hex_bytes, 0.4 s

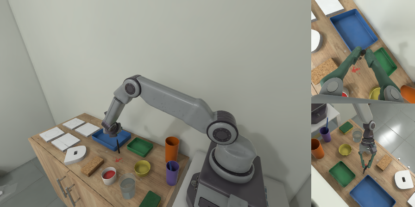R -241 484 638, -15 71 69, 98 0 22, 10. Camera 659, 0 43 90, 100 0 0

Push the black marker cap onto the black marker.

76083181B8037EE8B1FFF
